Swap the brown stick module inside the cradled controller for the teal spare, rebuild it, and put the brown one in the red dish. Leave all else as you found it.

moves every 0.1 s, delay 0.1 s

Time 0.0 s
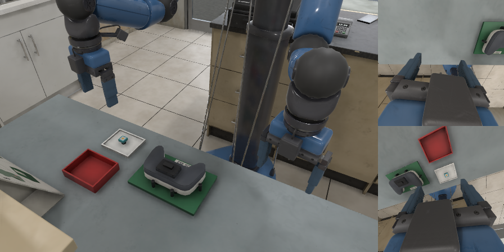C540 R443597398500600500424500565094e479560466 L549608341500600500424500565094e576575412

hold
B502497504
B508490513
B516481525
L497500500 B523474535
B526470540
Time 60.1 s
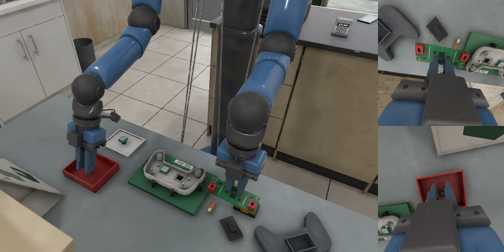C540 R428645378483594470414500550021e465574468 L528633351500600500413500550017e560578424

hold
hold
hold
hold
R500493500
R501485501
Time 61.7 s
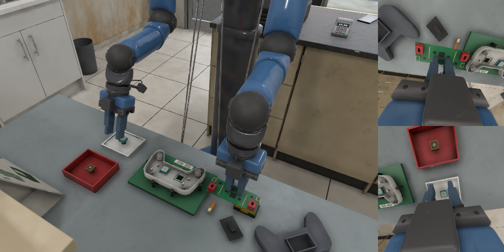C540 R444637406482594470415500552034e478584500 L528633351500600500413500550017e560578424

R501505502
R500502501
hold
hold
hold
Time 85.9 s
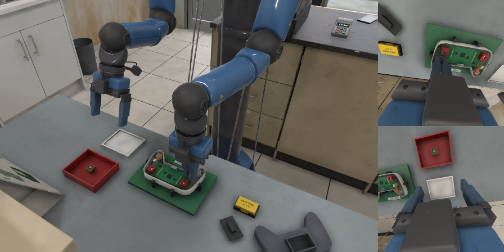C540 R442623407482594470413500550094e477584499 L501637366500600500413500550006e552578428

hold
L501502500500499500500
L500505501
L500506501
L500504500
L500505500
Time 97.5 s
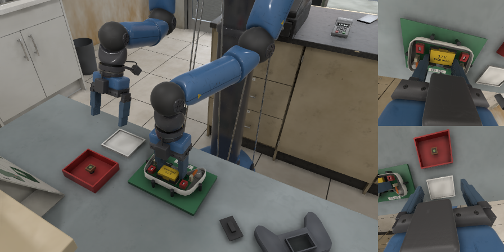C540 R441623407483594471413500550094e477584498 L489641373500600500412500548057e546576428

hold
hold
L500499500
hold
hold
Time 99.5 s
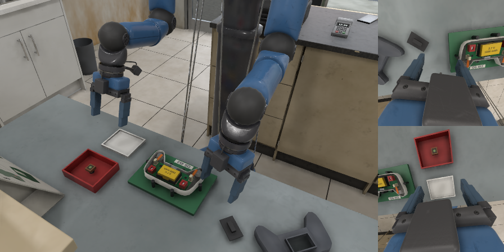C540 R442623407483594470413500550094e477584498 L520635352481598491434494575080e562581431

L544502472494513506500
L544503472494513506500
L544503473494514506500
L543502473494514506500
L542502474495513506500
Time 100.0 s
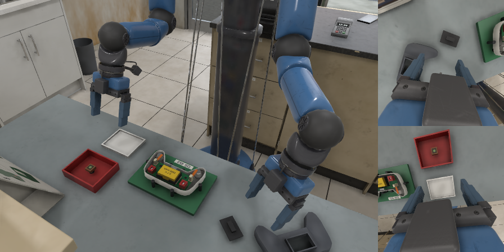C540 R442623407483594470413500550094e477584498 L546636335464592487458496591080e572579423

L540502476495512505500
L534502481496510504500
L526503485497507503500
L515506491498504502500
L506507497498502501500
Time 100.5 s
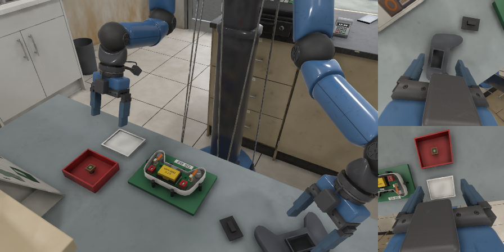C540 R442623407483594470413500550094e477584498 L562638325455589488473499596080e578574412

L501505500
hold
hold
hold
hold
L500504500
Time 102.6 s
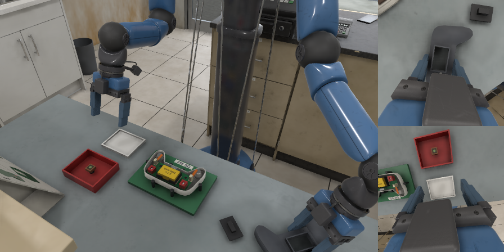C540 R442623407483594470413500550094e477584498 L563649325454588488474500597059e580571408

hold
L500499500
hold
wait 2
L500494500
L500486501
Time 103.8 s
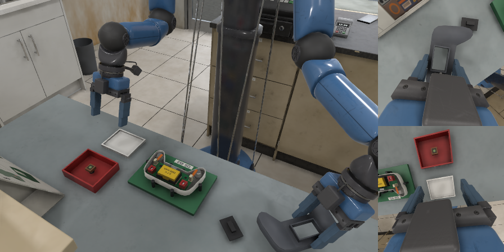C540 R442623407483594470413500550094e477584498 L561634326455588488475501597059e579573412

L466488519501510500500
L458495523500512501500
L455499526500513501500
L454500526500514500500
L454500527500514500500
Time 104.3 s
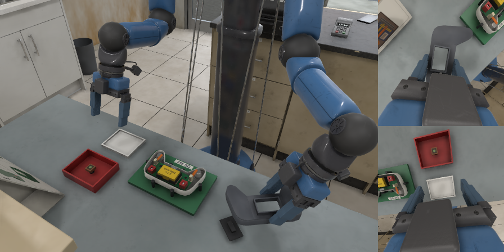C540 R442623407483594471413500550094e477584498 L541630338453588498495500600059e573577418

L454500527500514501500
L455501526500514501500
L455500525500513501500
L455500526501513500500
L455500527501514500500
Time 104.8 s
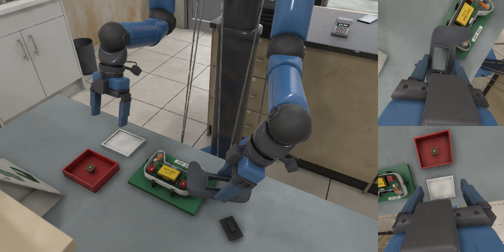C540 R442623407483594470413500550094e477584498 L514630354455588511523500597059e564579424

L455500526500513501500
L457500525500513501500
L461500523500512500500
L468502519500510500500
L476505514500507501500
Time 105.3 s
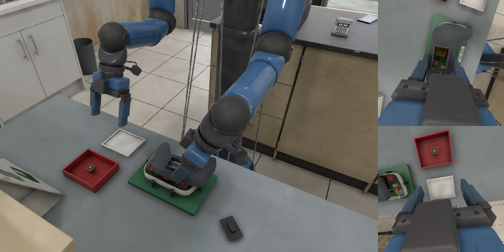C540 R442623407483594470413500550094e477584498 L493630366458588521544500590059e558578424

L486506508500504501500
L495507503
hold
L500501500
hold
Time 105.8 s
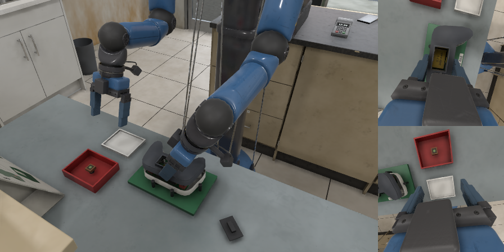C540 R442623407483594470413500550094e477584498 L488633370459588523549500587059e555577424

hold
hold
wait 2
L501503500500502500500
L501506500500504500500
L500508500
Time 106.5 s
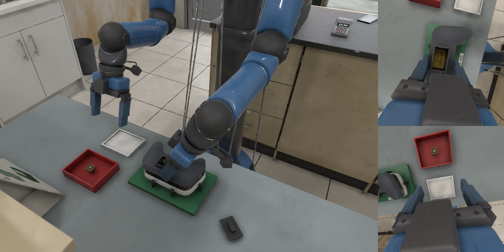C540 R442623407483594470413500550094e477584498 L488635370459588524550500586059e555577424

L500509500
L500508500
L500505500
L500505500
L500507500
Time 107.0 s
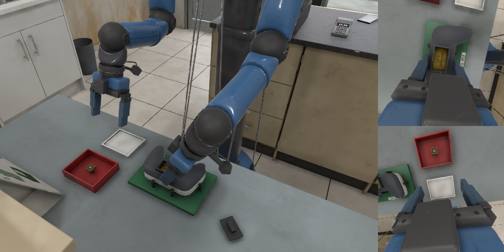C540 R442623407483594470413500550094e477584498 L488638369459588524552500586059e554576422

L500511500
L500514500
L500517500
L500520500
hold
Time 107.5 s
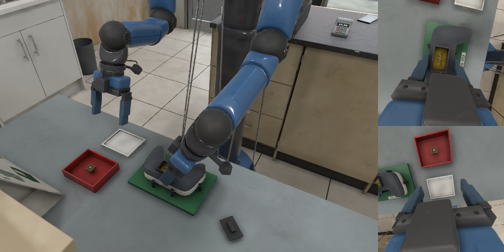C540 R442623408483594470413500550094e477583498 L488638369459588525552500586059e553575421

hold
L500519500
hold
hold
L500514500
L500509500
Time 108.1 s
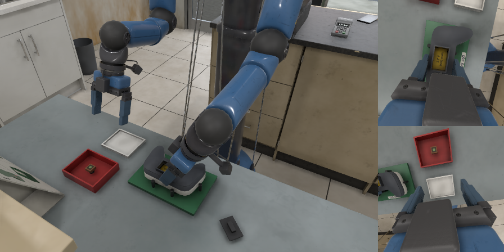C540 R442623408483594470413500550094e477584498 L488638369459588524552501586059e553576422

L500504500
L500500500500500499521
hold
hold
L500500500
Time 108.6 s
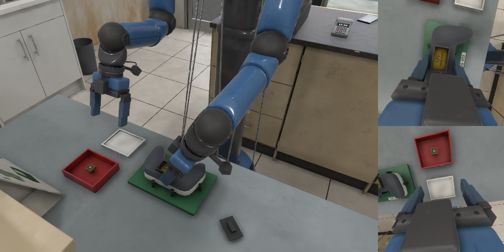C540 R442623407483594470413500550094e477584498 L488638369459588525552500586061e554576423

hold
hold
hold
hold
L500493500
L501486500
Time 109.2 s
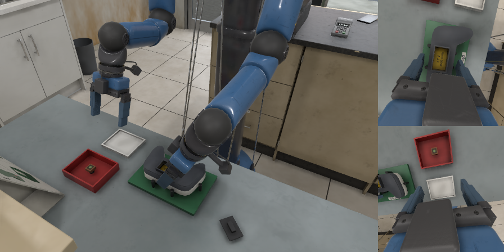C540 R442623407483594470413500550094e477584498 L488638369460588524552500586080e554576423

L504482497500497498500
L509482493500494496500
L515488486500490494500
L521496481499486492462
L523501478499484491500
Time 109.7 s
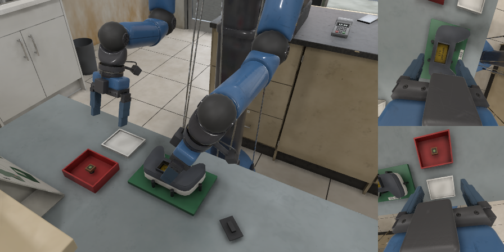C540 R442623407483594470413500550094e477584498 L493630365463591519541497591080e555577423

L524505479500484491500
L524506479499484491500
L524506479499484490500
L524505479499484490500
L524504479499484490500
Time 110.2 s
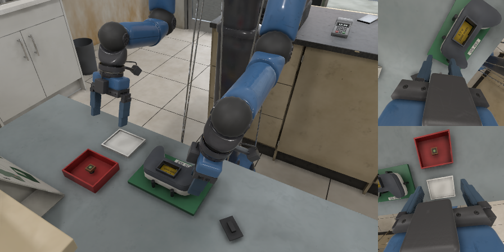C540 R442623407483594470413500550094e477584498 L506633353476597508511494599042e556575419

L524505480499484491500
L524505479499484491500
L524506479499484490500
L524508480499484490500
L521514483499486492500
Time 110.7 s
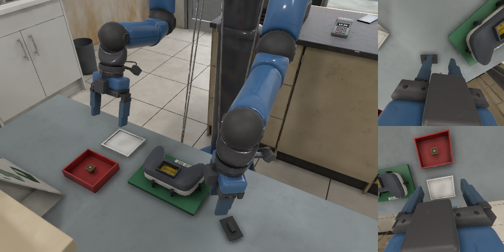C540 R442623407483594470413500550094e477584498 L518635342490600502482496598042e556573414

L516518487499489494500
L509516493499494496500
L504512498
L500506500
L500501500500500500500
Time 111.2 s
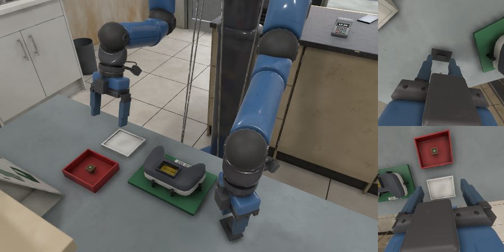C540 R442623407483594470413500550094e477584498 L525644336500600500466500594042e555570409

hold
L500500501
hold
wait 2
L500506501
L500511501
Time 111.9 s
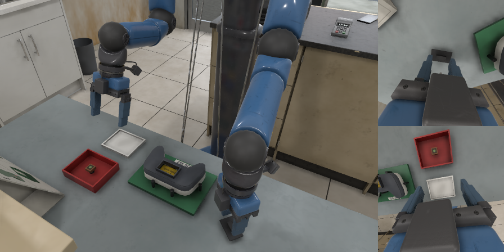C540 R442623407483594470413500550094e477584498 L525644336500600500466500594042e555570409

L500512500
L500510500
L500506500
hold
hold
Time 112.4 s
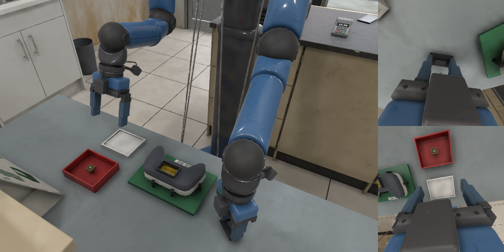C540 R442623407483594470413500550094e477584498 L525649336500600500466500594042e554569408

L500499500500500500460
L500500501500500500460
L500500500500500500460
hold
hold
L500499500500500500472
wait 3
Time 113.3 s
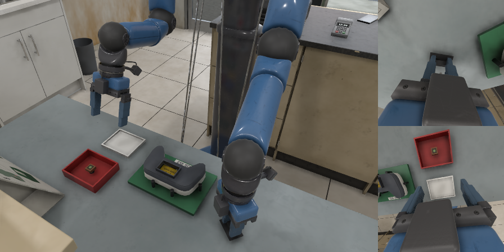C540 R442623407483594470413500550094e477584498 L525649336500600500466500594027e554569408

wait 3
L500494501
L500487501
L500476501
L500467500
L500463500
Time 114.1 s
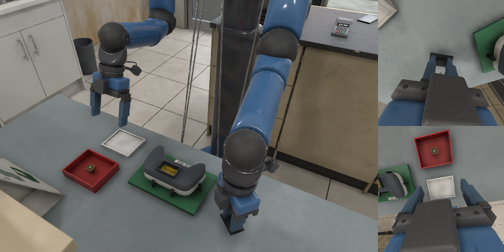C540 R442623407483594470413500550094e477584498 L525641336500600500466500594027e555570409

L499464502
L492471507500496500500
L484479513500492500500
L475488521501487500500
L468495527501484500500
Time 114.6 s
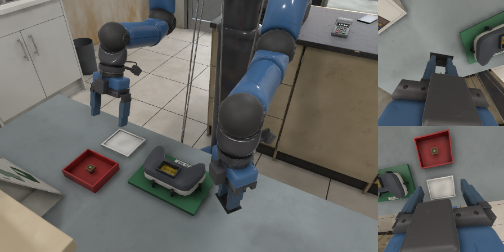C540 R442623407483594470413500550094e477584498 L520626340500600500458500591027e554572413

L465499529500483500500
L465500529500482500500
L465500529500482500500
L466501529501482500500
L466501529501482500500
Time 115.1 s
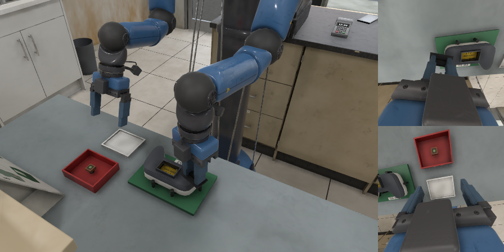C540 R442623407483594470413500550094e477584498 L501625357501600500431501572027e549574420

L468501527500483500500
L473504523500487501500
L480507517500490501500
L489508510500494500500
L496508503
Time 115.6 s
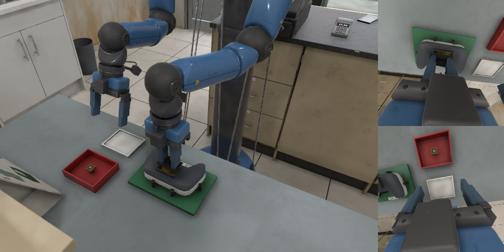C540 R442623407483594470413500550094e477584498 L487628369501600500415500552027e544574425

L499505500
L500501500
hold
hold
hold
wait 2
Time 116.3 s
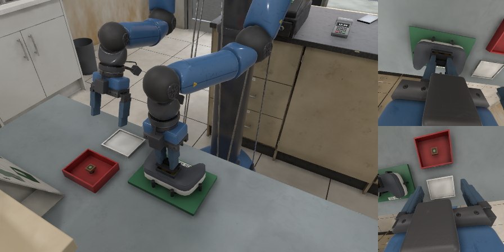C540 R442623407483594470413500550094e477584498 L487629370501600500414500552027e544574425

L499501500498499505500
L498501499497499508500
L499502500497500508500
L500502500497500506500
L501502500
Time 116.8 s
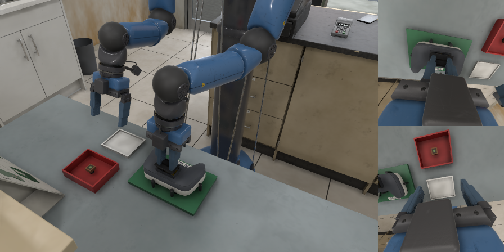C540 R442623407483594470413500550094e477584498 L486630369491599497414494551027e547576428

L502501501
L503500501
L504500501
L503500501501500499500
L502501501501500497500
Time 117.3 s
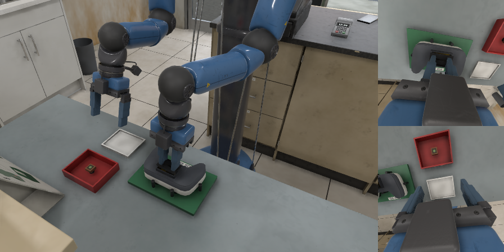C540 R442623407483594470413500550094e477584498 L487631370489599496414493551027e549578430

L501502500503500493500
L500503500505500490500
L499503500504500493500
L499503500
L499504500
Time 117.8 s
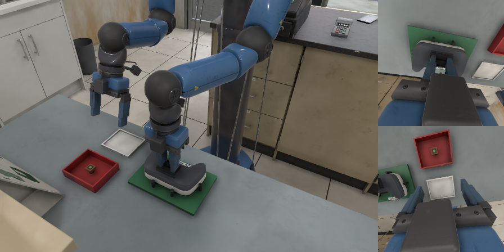C540 R441623407483594470413500550094e477584498 L487632370500600501414500551027e544574425

L500507500500500500500
L499510500
L499513500
hold
hold
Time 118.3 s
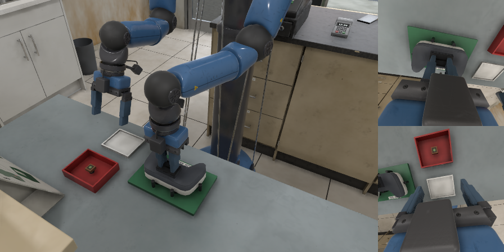C540 R442623407483594470413500550094e477584498 L487632370500600501414500551027e543574425

hold
L499509499
L499505499
L499502499
L499500500500500500515
hold
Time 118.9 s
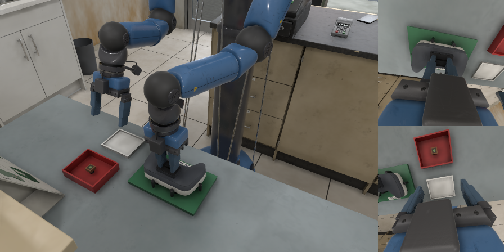C540 R442623407483594470413500550094e477584498 L487632369500600501414500551027e543574425

hold
L500499500
hold
hold
hold
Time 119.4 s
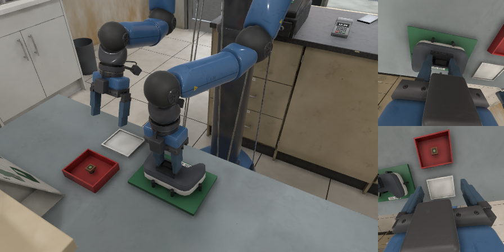C540 R442623407483594470413500550094e477584498 L487632370500600501414500551042e544574425

hold
L500493500
L501486501
L508482501
L517483500499500501540
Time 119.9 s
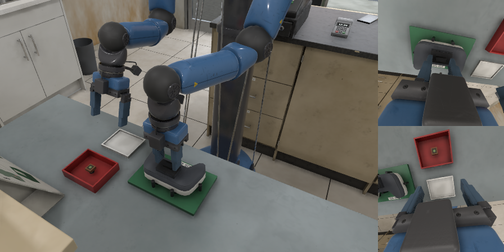C540 R442623407483594470413500550094e477584498 L488627370500600501414500551042e544575425

L532488499497500502540
L546494499495500502540
L553497499495500503540
L552498499495500503534
L545499500495500502500
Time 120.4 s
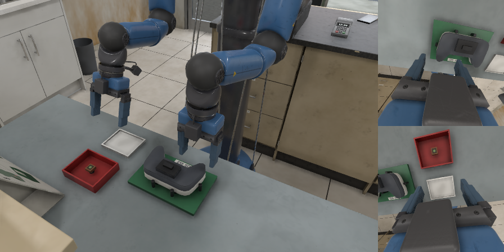C540 R442623407483594470413500550094e477584498 L509623369495600494414499551082e557580433

L535499500496500501500
L524500499497500501500
L514500499
L506500500
hold
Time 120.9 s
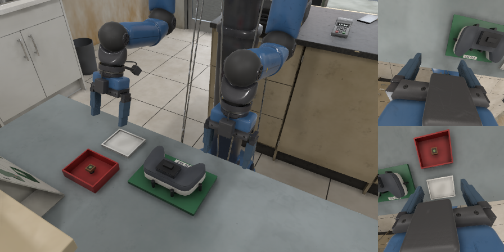C540 R442623407483594470413500550094e477584498 L523623368493599488414500551094e567583442

hold
L500500500
hold
hold
hold
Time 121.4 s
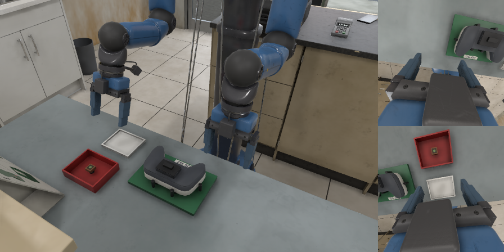C540 R442623407483594470413500550094e477584498 L524623368493599488414500551094e567583442

hold
hold
